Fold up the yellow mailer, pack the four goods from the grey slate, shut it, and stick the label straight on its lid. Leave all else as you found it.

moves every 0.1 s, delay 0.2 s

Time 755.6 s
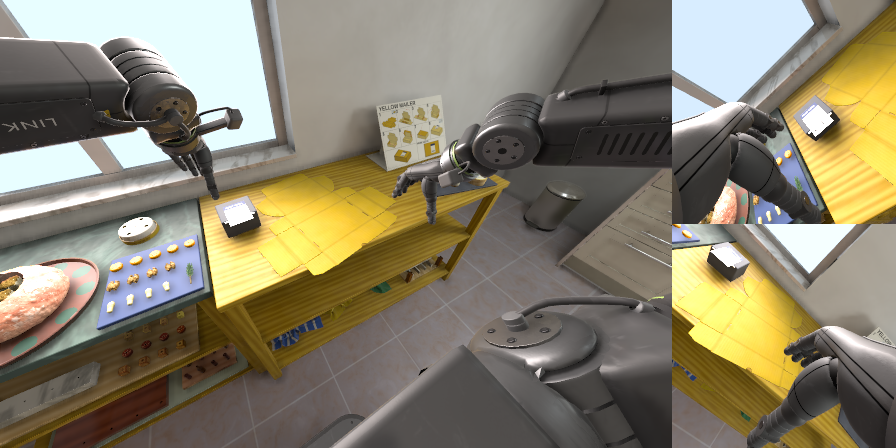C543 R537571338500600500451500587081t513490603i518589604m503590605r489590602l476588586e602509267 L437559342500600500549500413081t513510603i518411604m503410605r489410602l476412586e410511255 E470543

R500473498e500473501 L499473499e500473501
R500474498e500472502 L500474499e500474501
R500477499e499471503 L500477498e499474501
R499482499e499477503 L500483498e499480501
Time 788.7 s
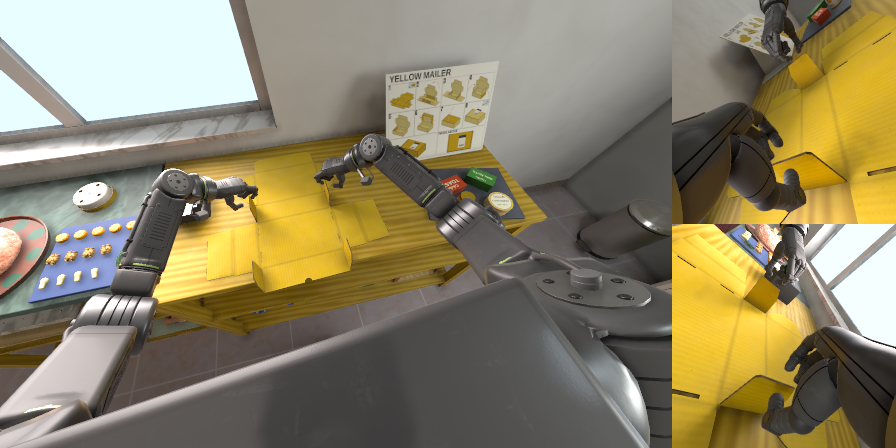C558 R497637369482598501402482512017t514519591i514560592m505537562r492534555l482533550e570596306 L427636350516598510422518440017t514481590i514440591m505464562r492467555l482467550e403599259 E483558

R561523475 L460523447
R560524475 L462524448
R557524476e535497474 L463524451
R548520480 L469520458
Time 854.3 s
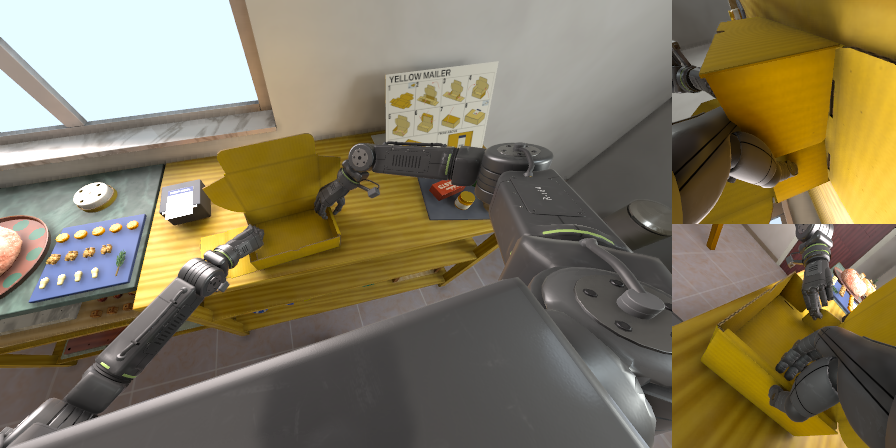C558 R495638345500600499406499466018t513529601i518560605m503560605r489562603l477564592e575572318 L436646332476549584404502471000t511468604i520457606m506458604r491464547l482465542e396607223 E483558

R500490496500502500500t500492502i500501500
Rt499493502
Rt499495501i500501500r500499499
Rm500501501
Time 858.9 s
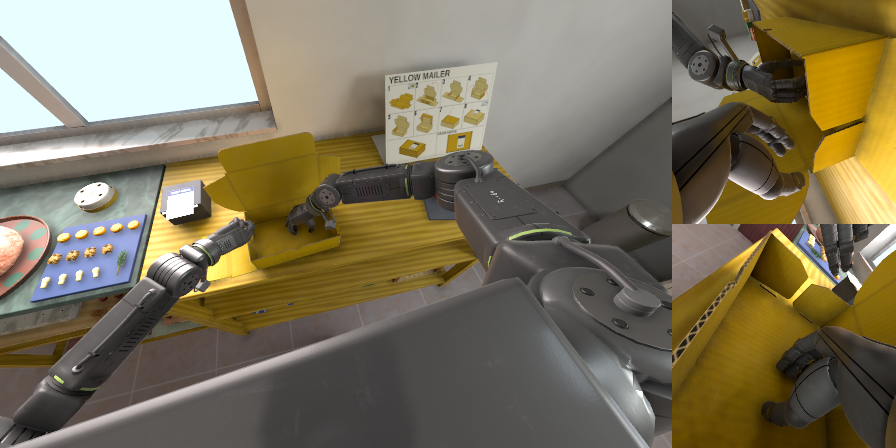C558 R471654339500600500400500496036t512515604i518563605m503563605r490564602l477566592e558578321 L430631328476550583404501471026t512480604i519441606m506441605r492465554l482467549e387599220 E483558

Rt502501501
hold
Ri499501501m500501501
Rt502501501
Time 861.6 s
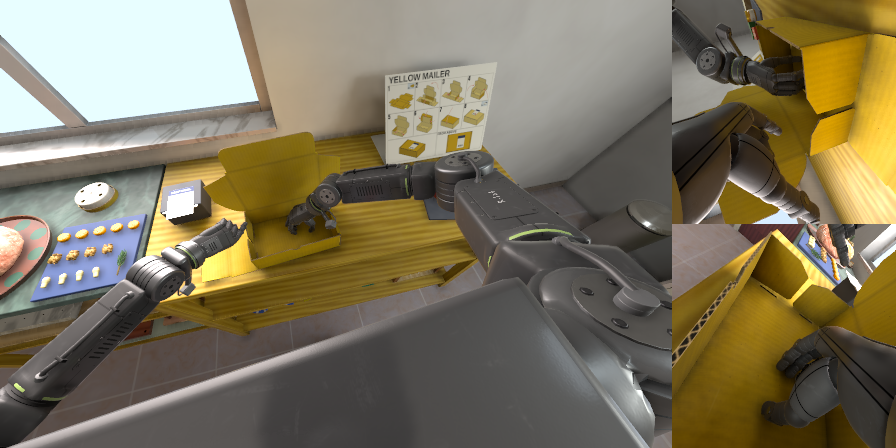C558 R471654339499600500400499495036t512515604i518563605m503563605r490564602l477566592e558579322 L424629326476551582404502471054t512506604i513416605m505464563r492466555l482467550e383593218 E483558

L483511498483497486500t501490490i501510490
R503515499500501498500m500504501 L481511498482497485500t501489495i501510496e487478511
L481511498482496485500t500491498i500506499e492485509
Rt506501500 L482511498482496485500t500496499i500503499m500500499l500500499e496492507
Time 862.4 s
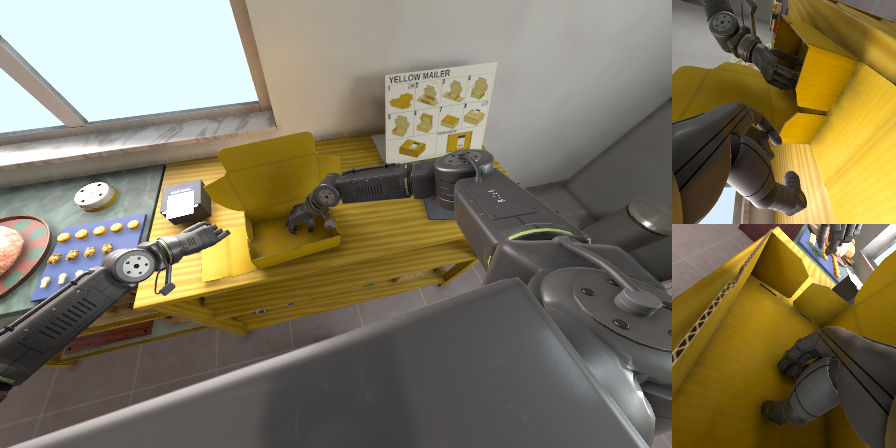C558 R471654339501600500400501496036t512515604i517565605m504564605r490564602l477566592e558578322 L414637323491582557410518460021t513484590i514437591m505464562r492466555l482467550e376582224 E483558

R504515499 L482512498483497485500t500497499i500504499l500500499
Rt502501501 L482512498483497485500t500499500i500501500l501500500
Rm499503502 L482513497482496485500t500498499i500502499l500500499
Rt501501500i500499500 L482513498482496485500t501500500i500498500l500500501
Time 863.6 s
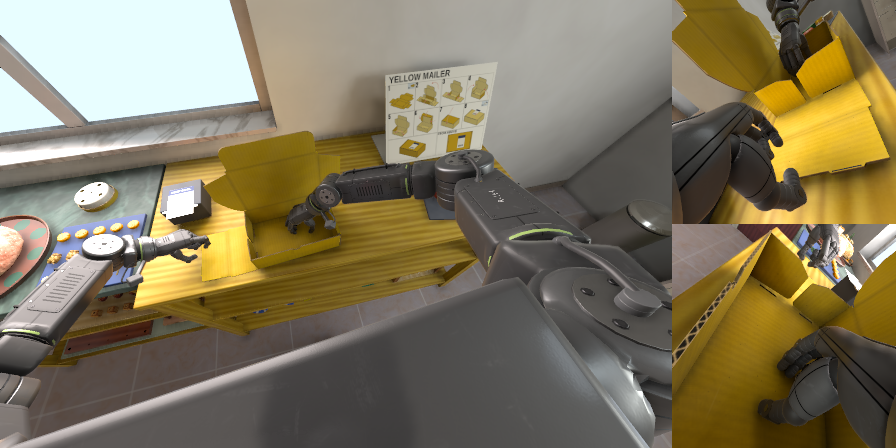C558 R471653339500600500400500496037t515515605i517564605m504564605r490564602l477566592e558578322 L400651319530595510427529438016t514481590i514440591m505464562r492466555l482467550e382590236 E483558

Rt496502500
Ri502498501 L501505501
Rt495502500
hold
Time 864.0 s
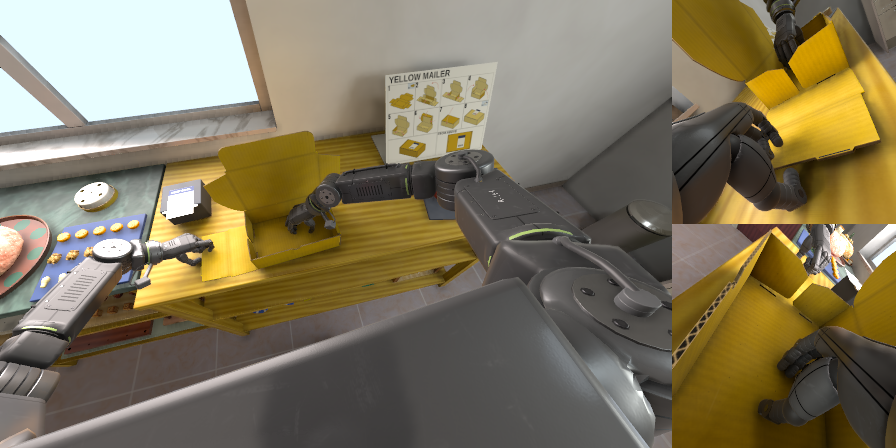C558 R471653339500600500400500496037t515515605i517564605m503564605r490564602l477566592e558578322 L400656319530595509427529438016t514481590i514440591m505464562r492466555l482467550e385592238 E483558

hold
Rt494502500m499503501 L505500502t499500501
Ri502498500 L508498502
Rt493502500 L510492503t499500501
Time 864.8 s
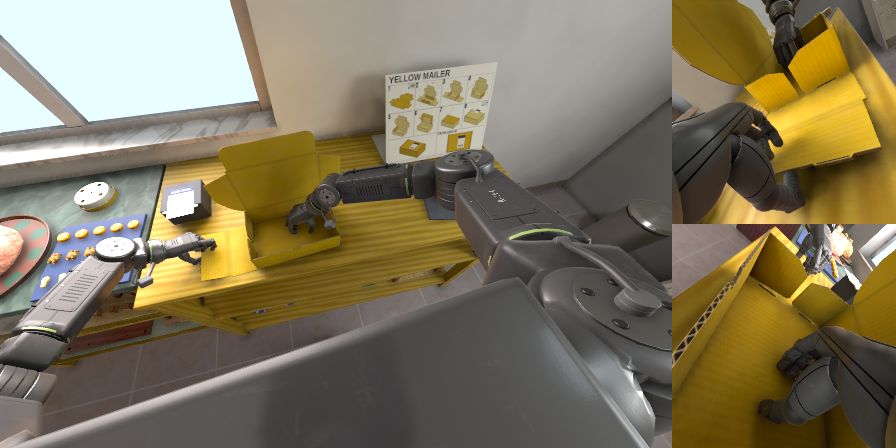C558 R472653339500600500400500497036t514515605i518564605m503564605r490564602l477566592e558578322 L403653319530595509427529438018t513482591i514440591m505464562r492466555l482467550e383590236 E483558

L519462507
L523461508t501499500
L528462510t501498500
L533465511
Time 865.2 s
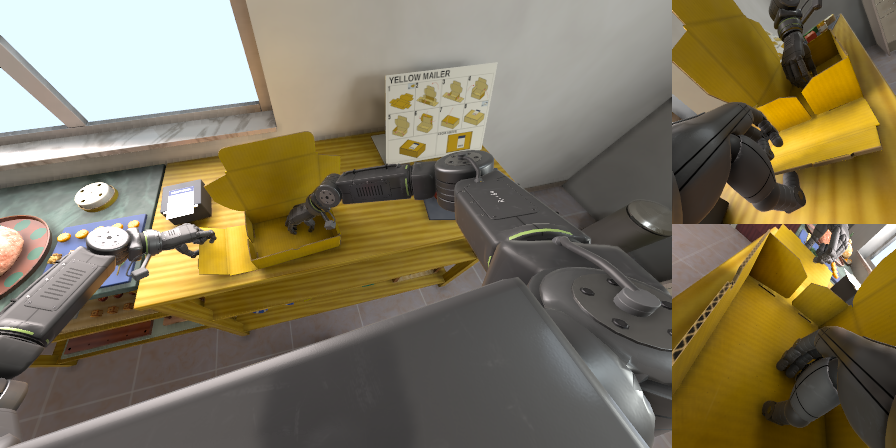C558 R471654339500600500400500497036t511516604i518564605m503564605r490564602l477566592e558578322 L407643321529595509427528438017t513482591i514440591m505464562r492466555l482467550e380586235 E483558

Rt496501500 L538469513
Rt497501500i501498500 L542474514
L544479515e502497517
Rm500502501 L546485516e504499520
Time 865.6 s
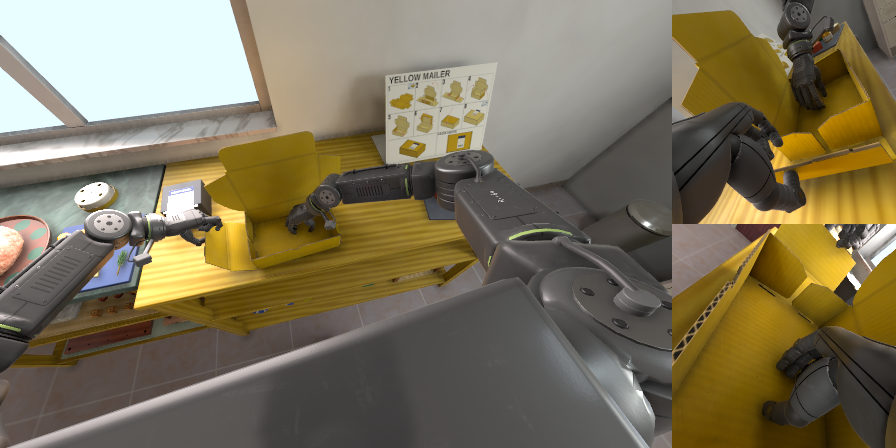C558 R471654339500600500400500497036t511516604i518564605m503564605r490564602l477566592e558578322 L418630324529595509427528438017t514481591i514440591m505464562r492466555l482467550e379583237 E483558

L546490516t502498499
Rt498501500i500498500 L543494515
Rm500502502 L536497512
L523500508
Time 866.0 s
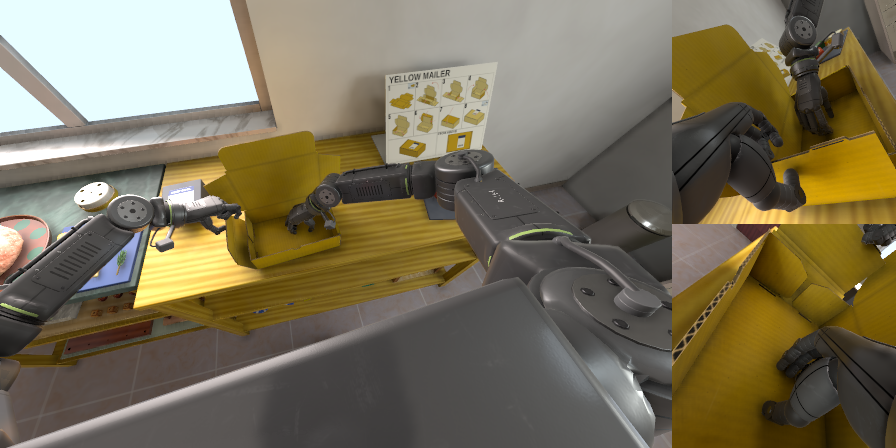C558 R471653339500600500400500497036t511516604i518564605m503564605r490564602l477566592e558578322 L433624329530595509427529438016t514481590i514440591m505464562r492466555l482467550e381583244 E483558

Rt498500501i500498501 L510500504t500499500
L493500499
Rt499500501 L479500494t499500501
L462502488
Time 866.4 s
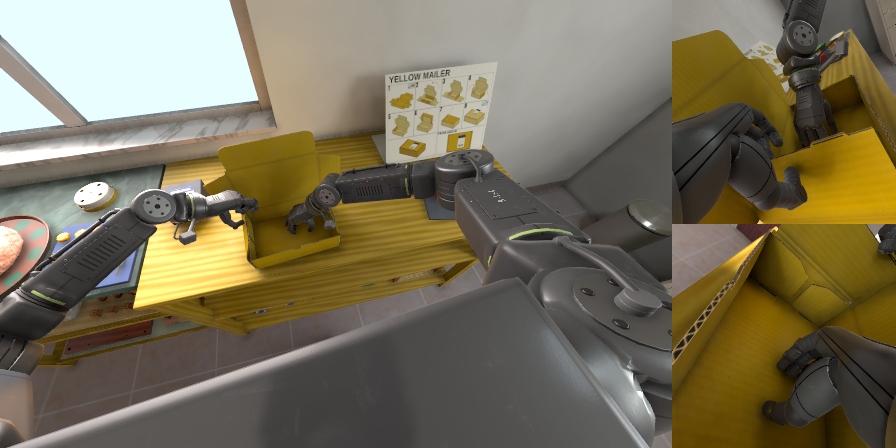C558 R471653339500600500400500496036t511516604i518564605m503564605r490564602l477566592e558578322 L440624331530595509427529438016t515480590i514440591m505464562r492466555l482467550e382584247 E483558

Rm501502501 L450503485
Rt499499500i500498500 L445505483
Rm501501501 L447504484500500501500
Rt500499500 L459496486499500505500t500501500
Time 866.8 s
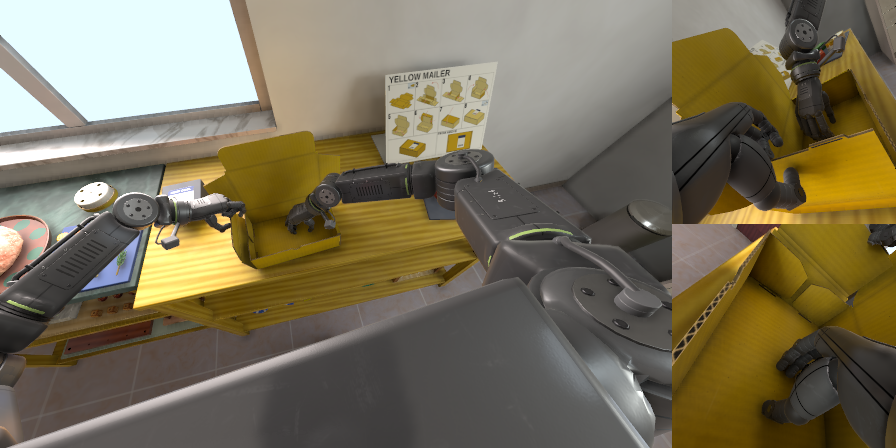C558 R471653339500600500400500496035t512516605i518564606m503564605r490564602l477566592e558578322 L430624328530595509427529438016t514480591i514440591m505464562r492466555l482467550e379582241 E483558

Rt500499500 L472487488497500508500
L484479492496500511500e490477495
Rt500499500 L492479494496500510500
Ri499499500 L496485497497500508500
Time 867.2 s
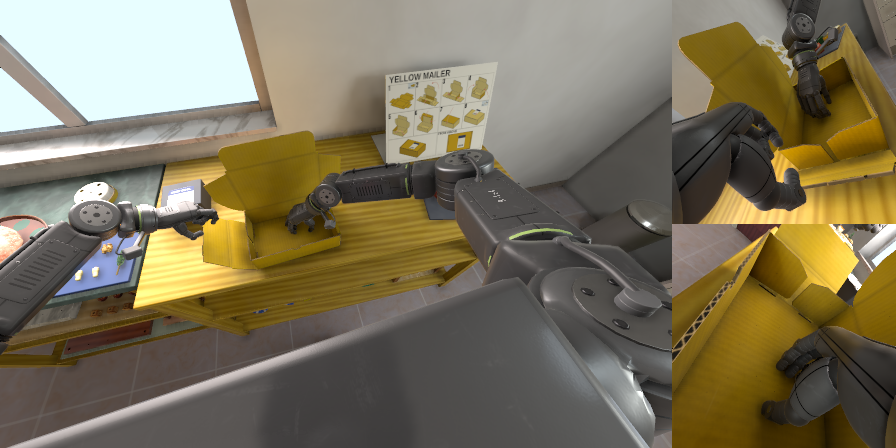C558 R471653339500600500400500496035t512515605i518563605m503564605r490564602l477566592e558578322 L415623323526596509426526437016t514481591i514440591m505464562r492466555l482467550e376578234 E483558

hold
hold
Rt501499500
hold
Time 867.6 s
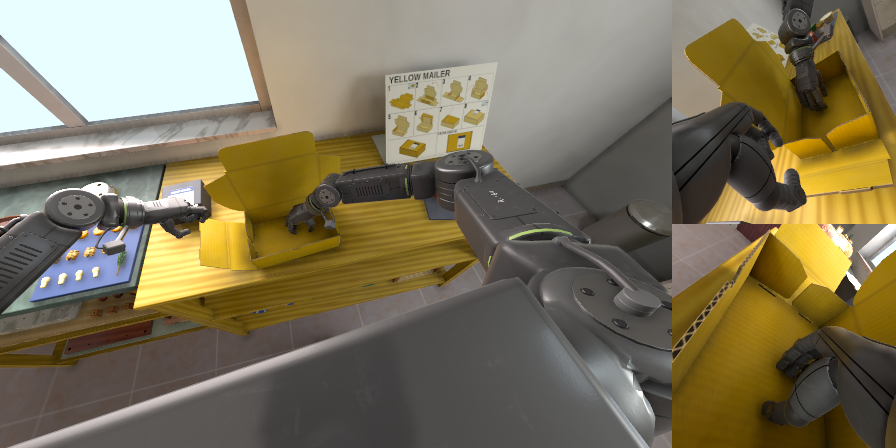C558 R471654339500600500400500496036t512515604i518563605m503564605r490564602l477566592e558578322 L412618321517598505424516437017t514481591i514440591m505464562r492466555l482467550e374573234 E483558

hold
Rt501499501 L501500501
hold
hold
Rt502499501i499499500 L502499501
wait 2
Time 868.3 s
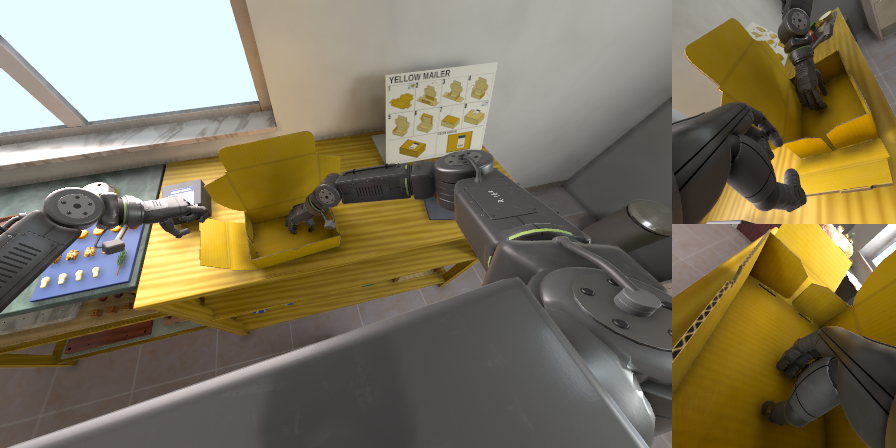C558 R471654339500600500400500496036t512515604i518563605m503564605r490564602l477566592e558578322 L412618321517598505424516437017t514481591i514440591m505464562r492466555l482467550e374573234 E483558

Ri498499501
hold
hold
Li500499502m500500501
Rt503498501i499500500 Lt500504506i499493509m500499509r500500502l501500501
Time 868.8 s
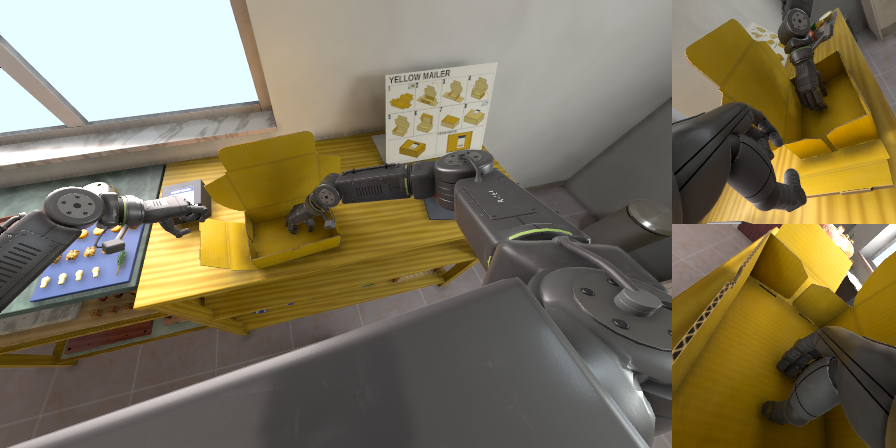C558 R471653339500600500400500496035t511515605i517563606m504564605r490564602l477566592e558578322 L412618321517598505424516437017t514481591i514440591m505464562r492466555l482467550e374573234 E483558

Rt504498501 Lt501514513i501482514m499489529r499498522l501502512
Lt501524512i502477511m498465540r498477543l499492532
Lt500524507i503481505m499454534r495451543l495466540
Rt505498500m500502501 Lt499516501i503490500m500461516r499449526l493448526
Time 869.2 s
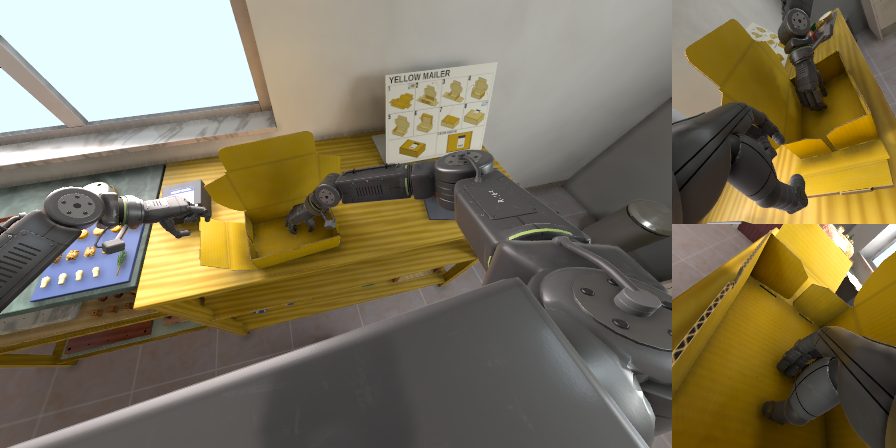C558 R471654339500600500400500496035t511516605i517563605m504564605r490564602l477566592e558578322 L412618321517598505424516437032t515489600i514427603m504461580r491468567l483469556e374573234 E483558

Lt498507500m500479503r500463506l495455508
Lt498503499i502497499m500488499r501484499l498473494
Lr500493499l500489495
Rt506498501 Lt499499500i501500500m500499500r500499499l500497498
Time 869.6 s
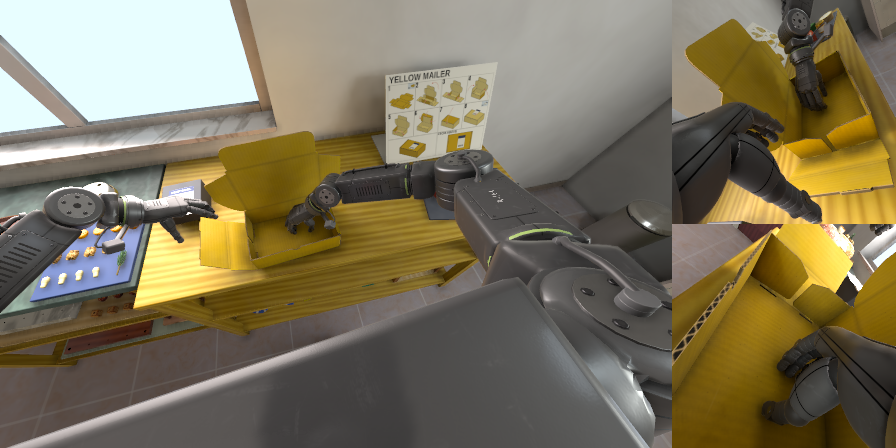C558 R471654339500600500400500496036t511515604i517563605m504564605r490564602l477566592e558578322 L412618321517598505424516437081t513510604i517413605m503415606r490413603l476417589e374573234 E483558

Ri500500501 L497504498501499499500t500493501i500510501m500509500r500506500l500507503
Rm499502502 L491510494502498499500t500487501i500516501m500512500r500512500l500511504
L482519488504496499500t500485501i500514501m500512500r500512500l500512503
L473527482506495498500t500488500i500512500m500512500r500511500l500505501
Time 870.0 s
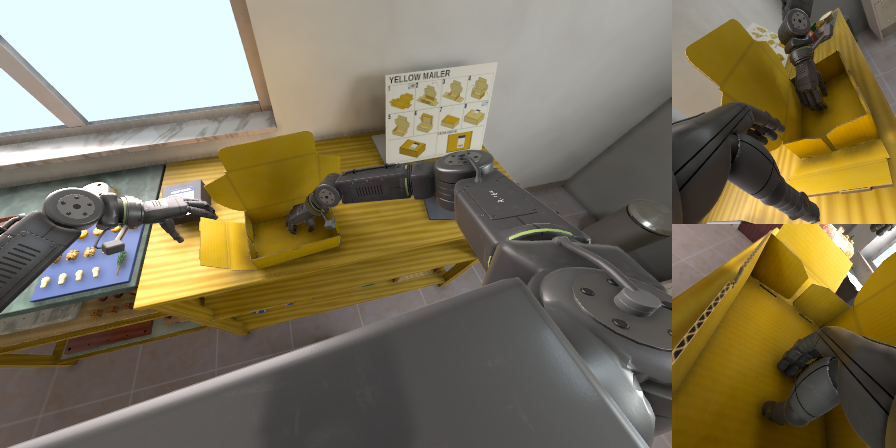C558 R471654339500600500400500496036t512515604i517563605m504564605r490564602l477566592e558578322 L412618321517598506425517436077t513506604i518417605m503417605r489415602l477420590e374573234 E483558

Rt506497500i500501500m499502501 L468532478507494498500t500489500i500505500m500511500r500511500l500502499
Rt507497500 L467535476507493498500t500494500i500504500m500505500r500505500
L476534482507494498500t500498500i500501500m500500499r500505500l499500499
L491533489506495498500t500494500i500504500m500501500l499500499
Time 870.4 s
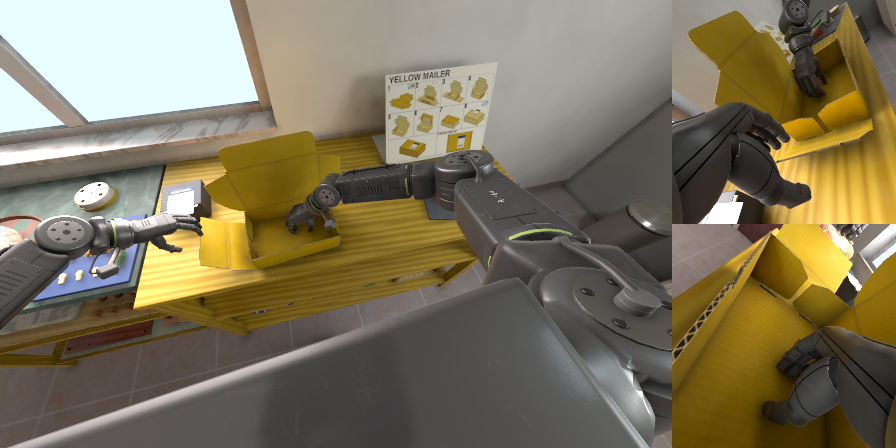C558 R471654339500600500400500496036t512515604i517563605m504564605r490564602l477566592e558578322 L401628314519597515430524433046t513490605i518431605m503432605r489430602l477431593e373573223 E483558

L506529498504497498500t500499500i500502500m500502500l500501500
L515524503503499498500t500495499i500503499
Rt500504500i500498500m500499500 L514516505t500501500i499500500
Rt499510499i500495500m500497500 L509509503i499500500
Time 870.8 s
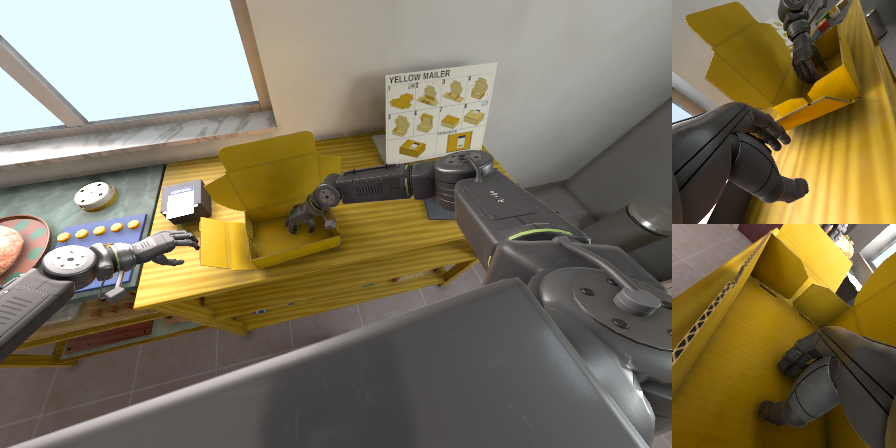C558 R471654339500600500400500496037t514514604i517564605m504564605r490564602l477566592e558578322 L400637311521596521433529431041t513487605i518433605m503433605r489432602l477431592e374576220 E483558

Rt500516497i500492499m500496499 Li500499500
Rt500518497i500491499m500495499
hold
Rt500504499i500494500m500499500
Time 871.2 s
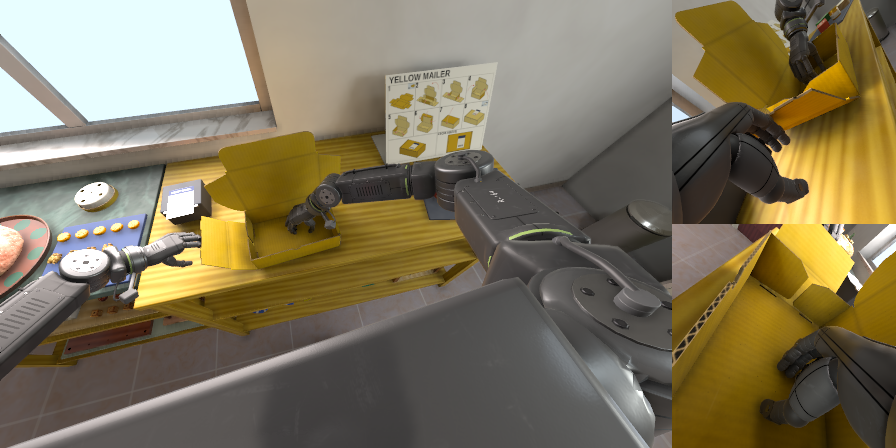C558 R471654339500600500400500496031t514519603i517563605m504562604r490564602l477566592e558578322 L402640312522595522434531432041t512487605i517434605m503433605r489432602l477431592e375579221 E483558

Rt499486503i501503502m500505502
Ri501505502m500507502
Rt499485503i501506503m499508503
Rt498484502m499508502 L505498503
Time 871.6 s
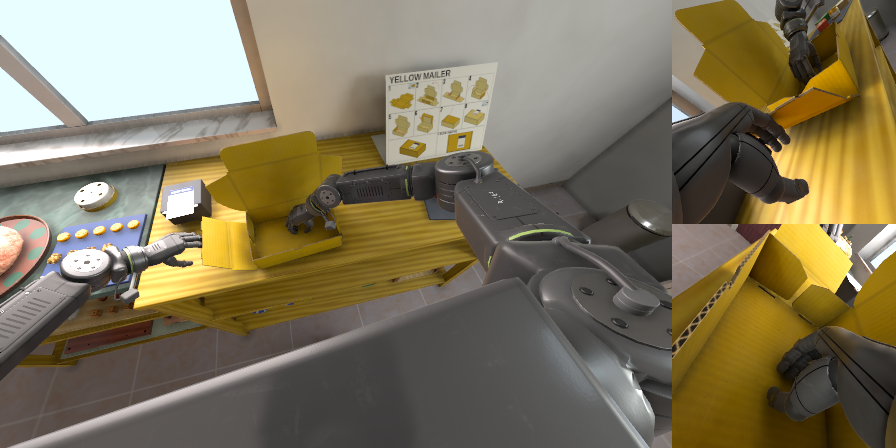C558 R471654339499600500400499496019t514528602i517560604m504559604r490564602l477566592e558579321 L403640312522595522433531432042t512488605i518433605m503433605r489432602l477431592e375579220 E483558

Rt498483502i501506502 L512494506501501499500
Rt498484502m500507502 L520489509503502497500e499498506
Rt498485502i501507502 L527485512503504497500e500500508
Rt498486501i500508502 L531483513503505497500
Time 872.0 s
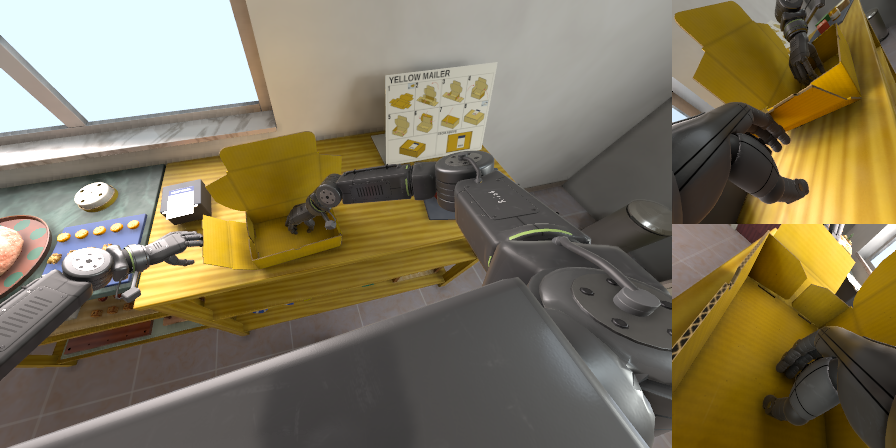C558 R471654339499600500400499496030t513519604i518561605m503563605r490564602l477566592e558578321 L404639313522595522433531432042t512488605i518433605m503433605r489432602l477431592e375579221 E483558

L534484514502506498500
Rt498489500i500509501 L535485514502507498500
L536485514501507498500
Rt499494500i500510501 L535488515501508498500
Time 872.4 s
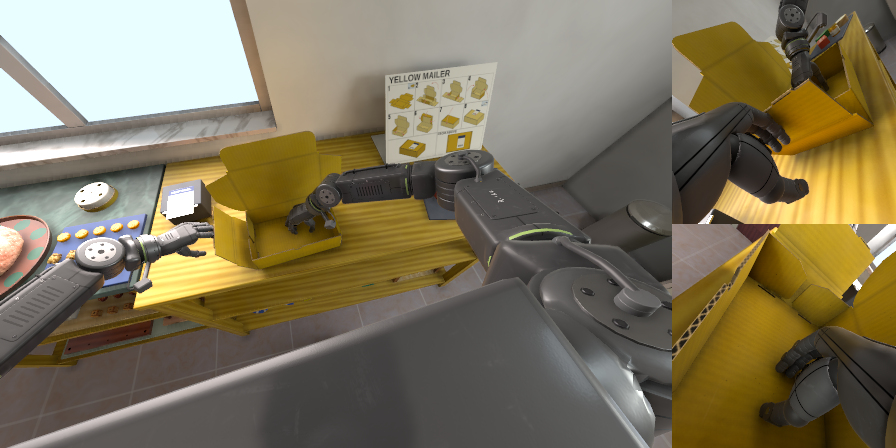C558 R471654339500600500400500496039t512511605i518561606m503565605r490564602l477566592e558578322 L416633318527593524430536438042t512488605i518433605m503434605r489432602l477431592e376580225 E483558

Rt499496500 L536494515502509497500
Rt500498500i501511500 L536501516503511496500
Rt500501500m500502501 L535506516504512494500
Rt500502500 L532512516503514495500i500499501e518521527
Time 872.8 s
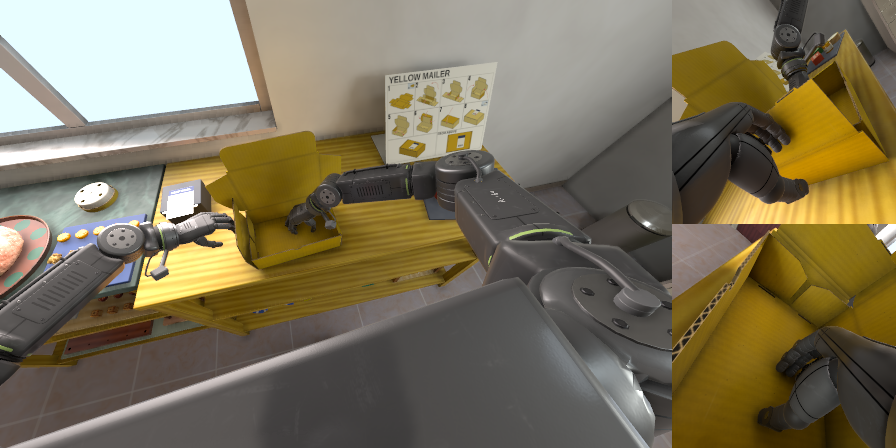C558 R471654339499600500400499496043t512508605i518562606m503566605r490564602l477566592e558578322 L426630321531592523426539445041t512488605i518434605m503434605r489432602l477431592e377582230 E483558

Rt500503501i500511501 L526520514502516496500
Rt500504500m500500502 L519524512501517498500
Rt501506500 L512525509501515499500i501493501
Rt501507500 L506521506500511500500i501494500
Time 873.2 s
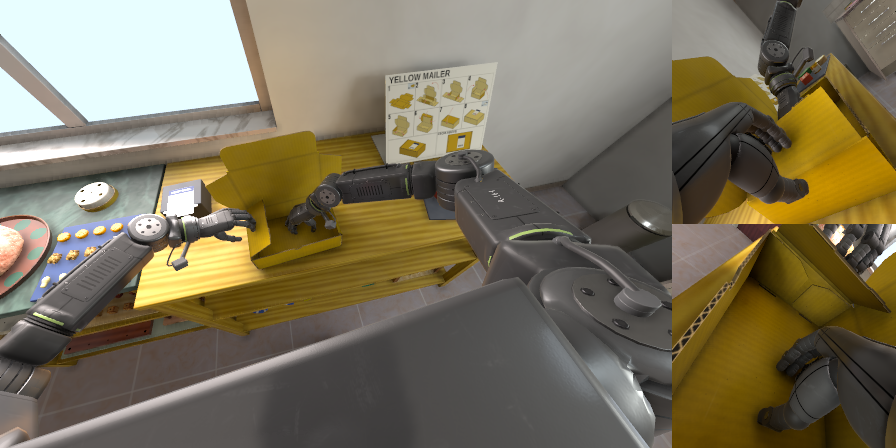C558 R472654339500600500400500496043t512508605i518563605m503566605r490564602l477566592e558578322 L437635326541589519420545461040t512488605i517437605m503434605r489432602l477431592e385591242 E483558

Rt501508500m500499502 L502513503500506500500i500497500
Rt501509500m500498502 Li500501500
Rm500497502 L500505501
Rt501511499m500496501 Lt500501500
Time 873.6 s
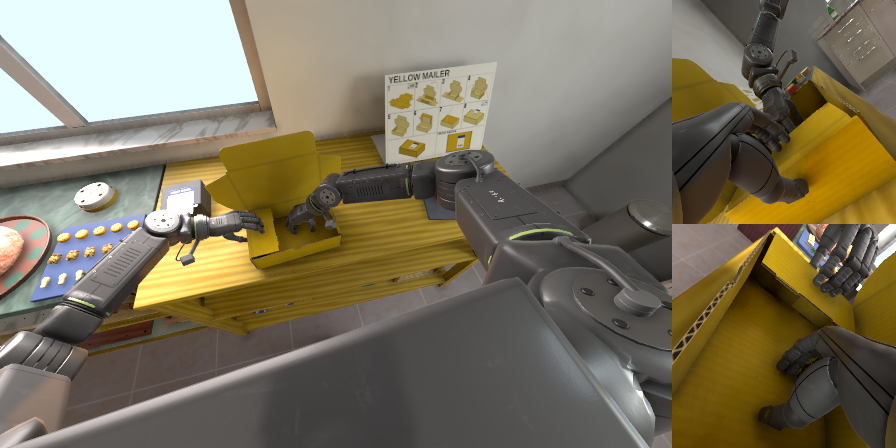C558 R472654339500600500400500496043t512509605i518564605m503567605r490564602l477566592e558578322 L439639327543589516416546470042t513487604i518431606m503433605r489432602l477431592e388594246 E483558

Rt502512499
Rt502513498m500495501
L500505502499500501500i500504499m500500501r500504500l500503500
Rt502510499m500494501 L501509504499500502500i500506499r500505500l500504500
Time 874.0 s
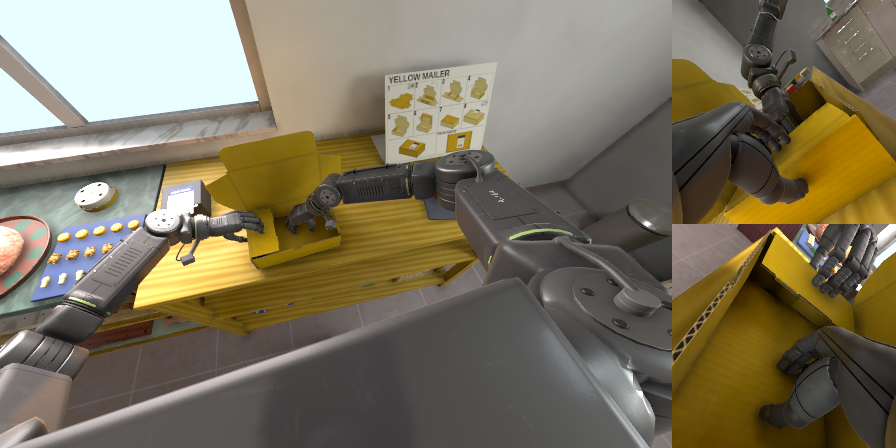C558 R472654339500600500400500496039t512513604i518564605m503567605r490564602l477566592e558578322 L439639327543589516416546470042t513487604i518433606m503433605r489432602l477431592e388594246 E483558

Rt501504500 L502512505498500504500r500505500l500504500
Rt499496501m500495501 L502513504498500505500t500492500i500503500m500503500r500504500l500503500
Rt499493501m500495501 L502513503498500506500i499502500m500503499r500502500
Rt499492501i501512501m501494501 L502513503498500506500
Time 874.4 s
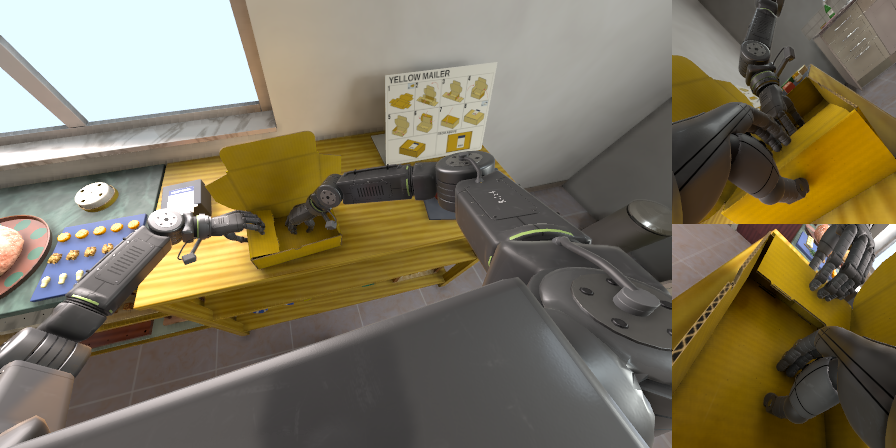C558 R471654339498600501400498496029t514522603i517563605m503565605r490564602l477566592e558579322 L439641328541590515415543470040t514487604i518435605m503433606r489437602l477435592e389594247 E483558

Rt499491501m501495501 L502513503497500506500t499495500i499503500m500501499
Rt499492501 L502513502497500506500
Rt499493501i501508500m500501501 L502514502497500506500
Rt499493501i501505500m500503501 L502514502497501506500
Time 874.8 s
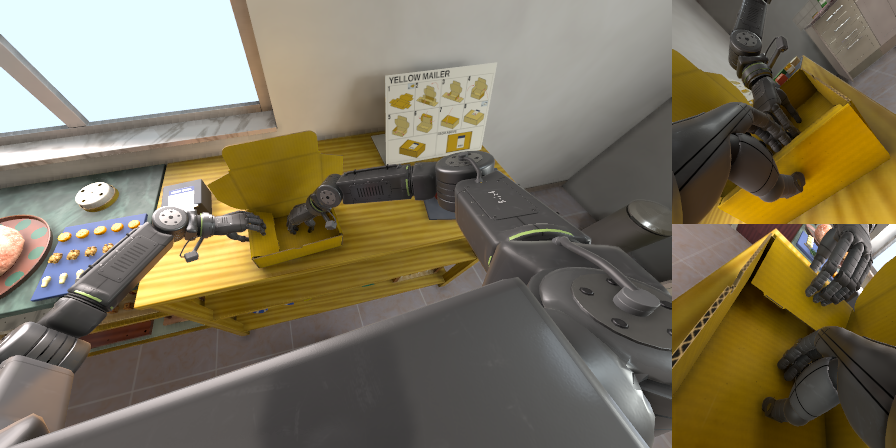C558 R471654339499600500400499496034t513517604i517568606m504559605r490564602l477566592e558579322 L438643329533594512412535469033t513479603i518435606m503434605r489436603l477437592e389593250 E483558

Ri501503500m500504501 L502514501497501506500t500502501
Ri501500500m500506501 L501513501497500506500
Ri500498500m500507501 L501511501497500507500t501497500i500503499m500503500l500504500
Ri500496501m500507501 L500510501497500507500t501495500i500502500m500504500
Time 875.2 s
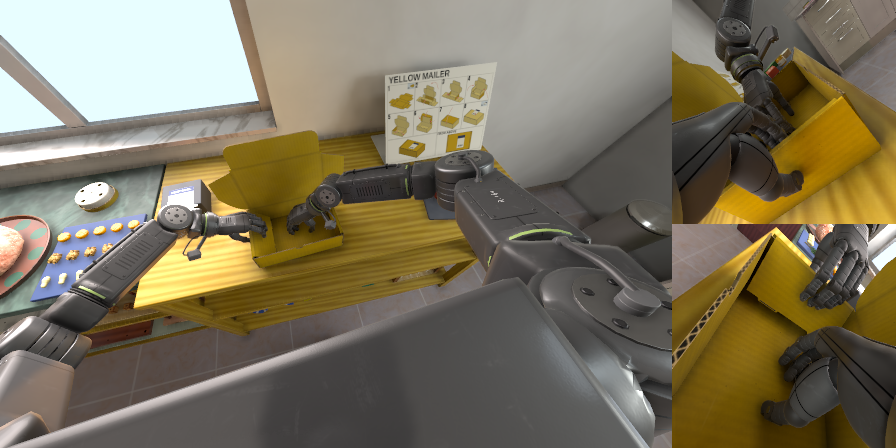C558 R471654339500600500400500496038t513515604i519572605m504559605r490564602l477566592e558578322 L439645328526596509409528469031t513480603i517438605m503435605r489439602l477437592e389592251 E483558

Ri499494501m500507501 L500509501497500507500t501493499i500502500m500504500
Ri499493501m500507501 L500509500497500507500t501493499i500502500m500503500l500502500
Ri499492500 L500508500497500507500t500492498i500504500m500503500r500501500l500502500
Ri499491500m499504501 L501508501497501507500t501492498i500504500m500503500r500502500l500502500
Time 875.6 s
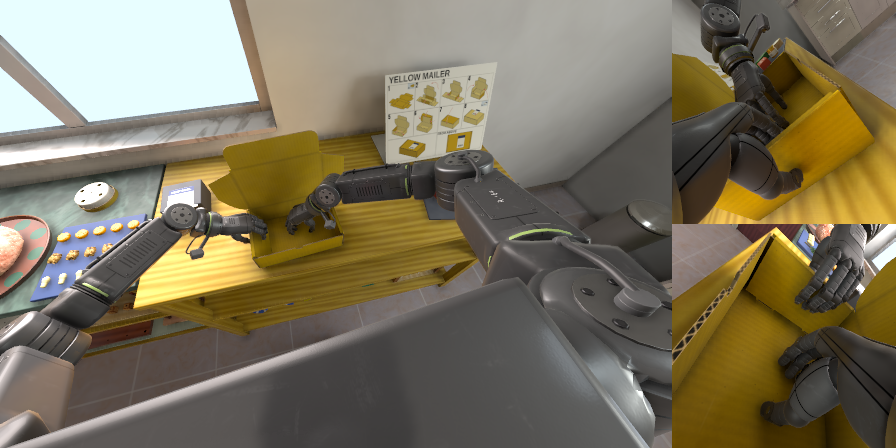C558 R471654339500600500400500496040t512514604i518571606m504563605r490564602l477566592e558578322 L438647328520598507407521469025t513476603i517440605m503438605r489439602l477440592e389591252 E483558

Ri500490500 L501509501498501507500t501491498i500505500m500503500l500502500e500495506
Rt501498501i500489499 L501509501498501506500t501491498i500505500m500503500r500502499
Ri500489499 L500509500498500506500t501489498r500502499
Ri500488499m500502501 L500510500497500506500t501488497i500506499m500503499l500501500
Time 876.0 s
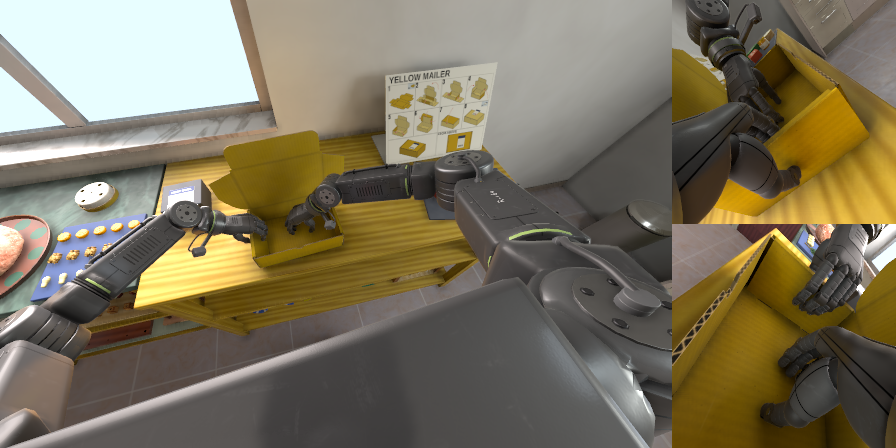C558 R471654339500600500400500496042t512513605i518569606m503565605r490564602l477566592e558578322 L438648328513599505406514469019t513474602i517443604m503441605r489440602l477442592e389590254 E483558

Rt501499501i500487499 L500511500497500505500i500509498m500504499
L499510500499500501500t502487496l500501500
Rt501499500i499487498m500501501 L497509500501500497500
L496508499502500493500t502485495i500510498m500505499r500502500
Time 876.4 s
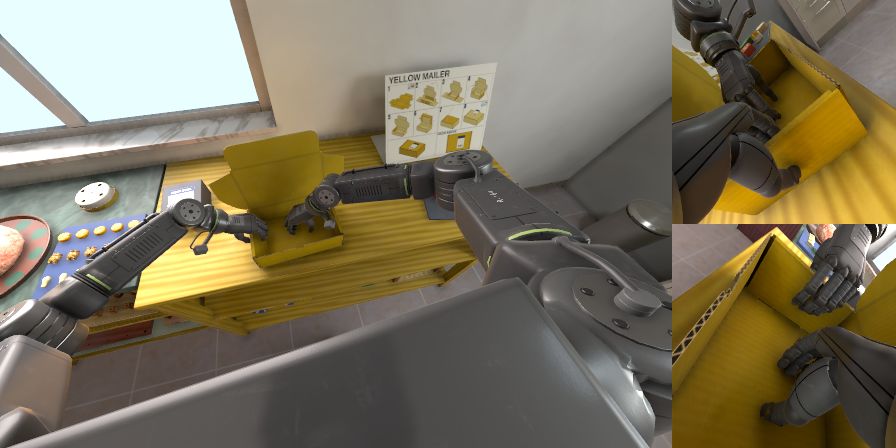C558 R471654339500600500400500496039t512513605i518566606m503565605r490564602l477566592e557578322 L438648328508600503405508470018t513473603i517443604m503442604r489441601l477443592e389588256 E483558

Rt501500500m500500501 L496507499502500492500t502484495i500511498
Rt501499500i500502500 L496506499502500491500t502483494l500502500
Ri501508501m500498501 L496505499502500491500t502483494i500512497r500502500
Rt501500501 L496504499502500491500t502481493i500515496m501508498r500503499l501503499
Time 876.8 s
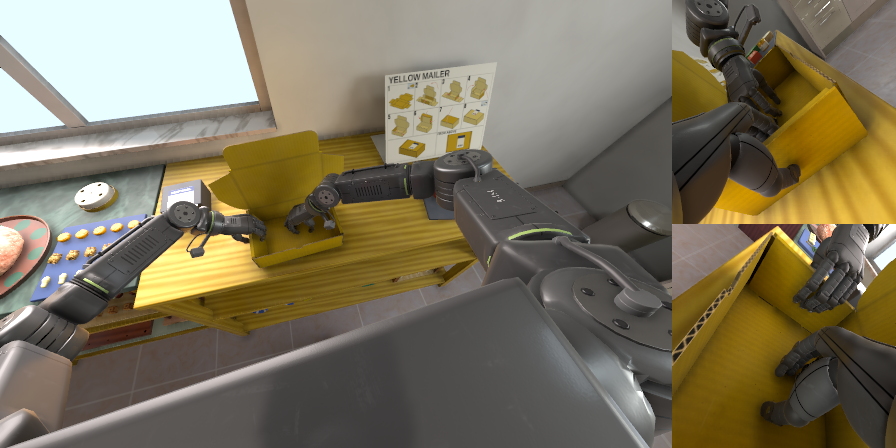C558 R471654339501600501400501496034t512514604i517555604m504567605r490564602l477566592e557578322 L437648328517598506406518470017t513471602i518443605m503441605r489441602l476443592e389590253 E483558

Rt501500501i500506501m499497502 L497503499502499492500
Ri500505501 Lt502480492i499517495m500510497r501505499l501504499
Ri500505501m499496502
Rm499495502 L498503500t503479491i499517495l500503500
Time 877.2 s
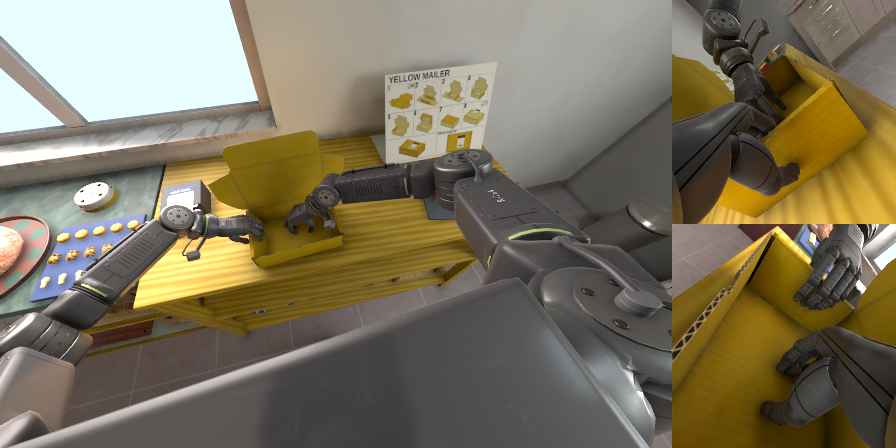C558 R471654339501600500400501496037t513515605i518561605m504567605r490564602l477566592e557578322 L437648327525596508408526471015t513470602i518443605m504442605r489441602l477443592e389592251 E483558

Ri500505501 L499503500t503477490i500517495m501509497r500504499l500503500
Rt501501500i500505501 Lt504477489i500517494r500504499l500504500
Rm499495501 Lt504476488i499517494m501508497l501504499
Rt501502500i500505501 Lt504475487i499517493m500508497r500503499l501505499
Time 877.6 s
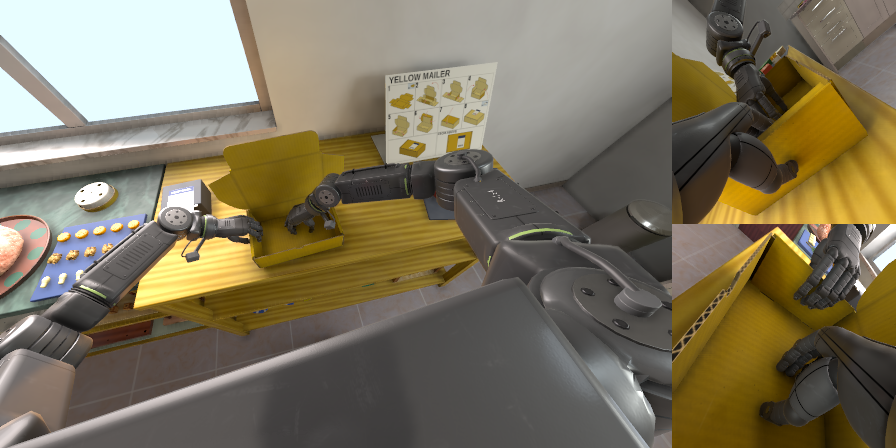C558 R471654339500600501400500496038t513514605i518562605m504565605r490564602l477566592e558578322 L437648327526596508408528471007t513467602i518448604m503447604r490445601l476444592e389592251 E483558

L500503500500500500500t504474486i499518493m500509497
Rm499494501 L501506501m500508497r500503499
Rt501503500i501506500 L502509501500500501500t503478489i499515495m500506498r500502500
L504512501t503483492i500511496m500504499
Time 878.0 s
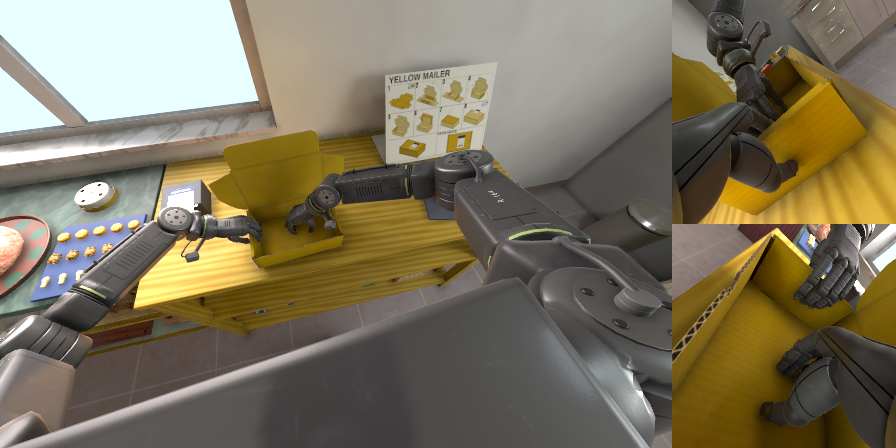C558 R471654339500600500400500496038t513514605i517562605m504565605r490564602l477566592e558578322 L436648327526596508408528471004t513466602i517450604m504449604r490447601l477445592e389592251 E483558

Rm499494501 L504515501499500502500t502486494i500510497m500503499
L505519502t502487495i501509497l500501500
Rt502504500i500503501m500499501 L504522502t502488495i500508497m500503499
Rm500502501 L504525502498500502500t501490496
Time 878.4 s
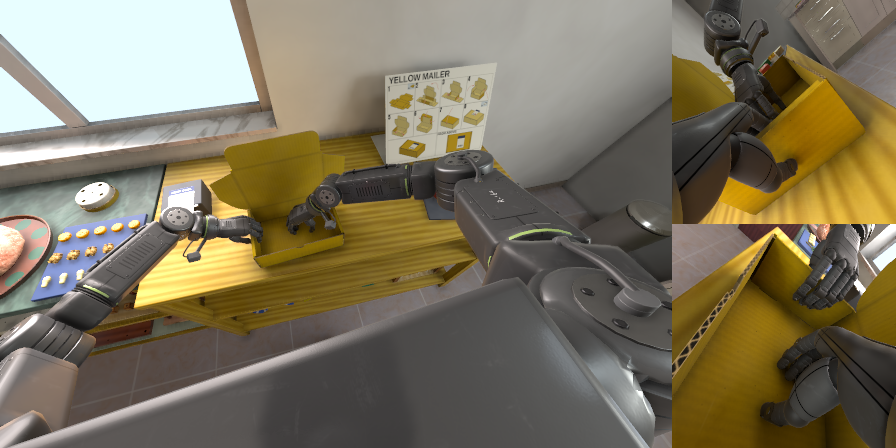C558 R472654340500600501400500496036t512513605i518565605m503559605r490564602l477566592e558578322 L437649328525596509408527472004t513466601i517450604m503449604r490447601l477446592e390592252 E483558

Ri500503501m500504501 L504527502t501491497m500503499
R499502504499500500500t501504500i500503501m500506501 L499502504499500500500i500508498r500501500
Rm501506501 L499502504
Rt501503500m501506501
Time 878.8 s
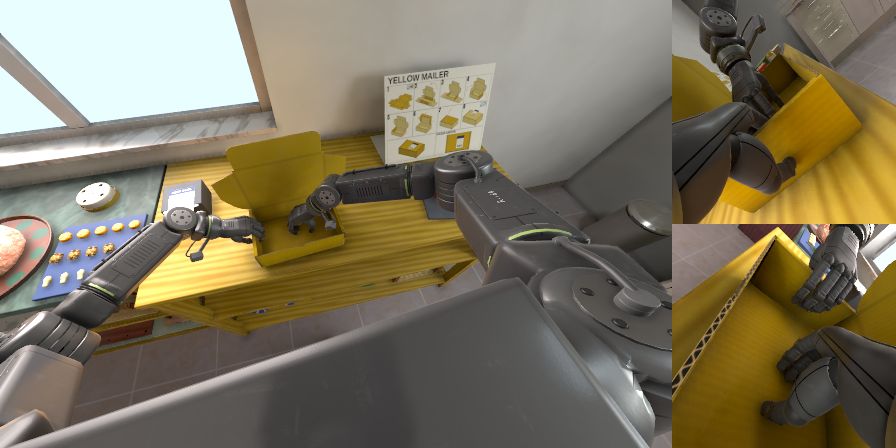C558 R472654340500600501400500496033t513515604i518563605m503558605r490564602l477566592e557579323 L437650329524597509407526472003t513464600i517448604m503448604r490447601l476444592e390593254 E483558

R499503502m501506501 L500505502
hold
Rt500501500m500505501 L501506498500499501500t500494498i499506498m500502499r500501500l500501500
L501507497499499502500t500498500i500502500m500501500
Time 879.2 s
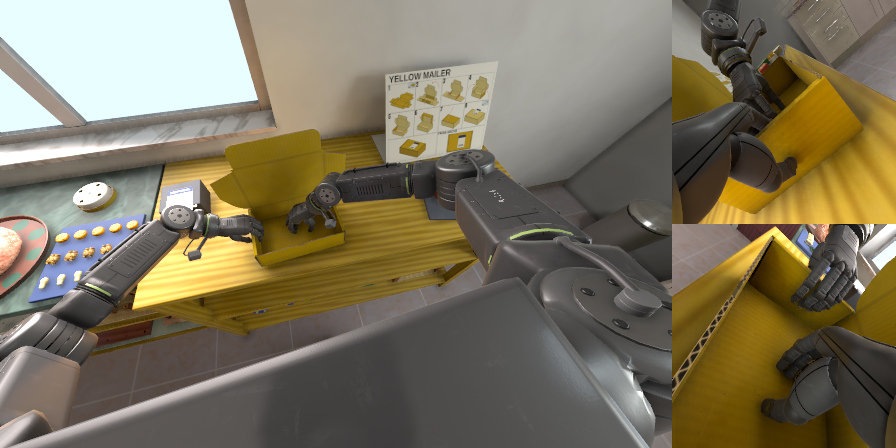C558 R472653339500600500400500496034t513517605i518564606m504563605r490564602l477566592e558578321 L437648328525596508408526472004t514465601i518448605m503448604r490446602l477445592e390593251 E483558

Rt500499500 L502505495498499504500t500501500i500499500m500499500r500499500l500499500
L503495494497499508500i501499500m500499500r500498500l500498500
Rt500499500 L504483495496499512500t501502500i500498500m500498500r500497500l500498500
L505469497495499515500t501503501i500498500m500497500r500497500l500497500
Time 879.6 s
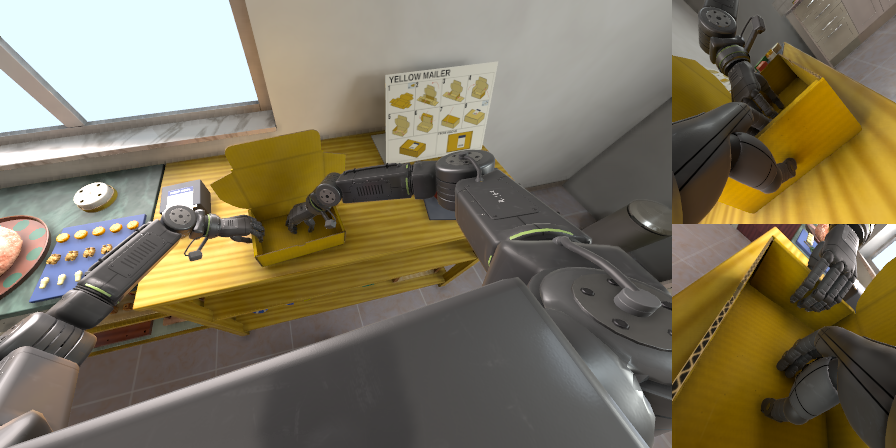C558 R472653339500600500400500496035t513517605i518564606m504564605r490564602l477566592e558578321 L438649327521598507407522471007t512466601i518447605m503446605r489446602l476444592e390592251 E483558

Rt500499500 L505462499495499515500t501508501i500494500m500494500r500494500l500493500
Rt500498500i500502500 L505465499496499513500t500512502
Rm499502500 L504474499497500510500t500513502i500495500l501496500e495481511
Rm499501500 L502485499t499509502m500498500
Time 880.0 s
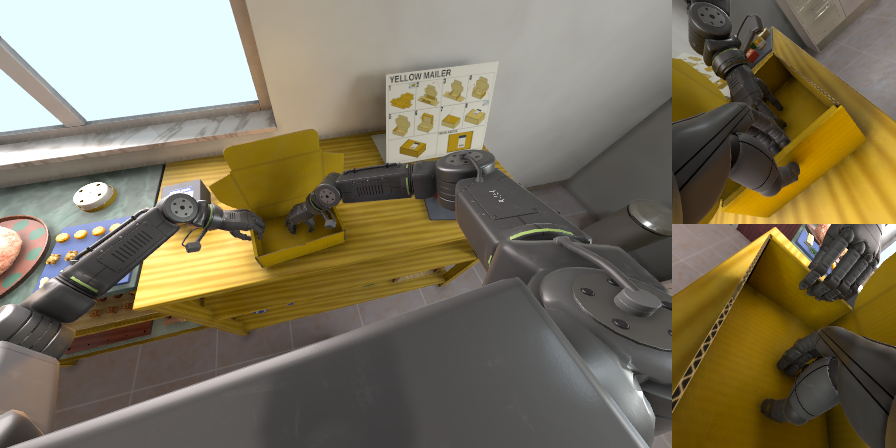C558 R472653339500600500400500496036t513516605i518565606m504565606r490564602l477566592e558578320 L439640326506600502405507470017t513472602i518443605m503442605r489441602l476439592e387586252 E483558

Ri500500499m499500500
Rt499498500i500499500 Lm500499501
hold
Ri500498500m500499501
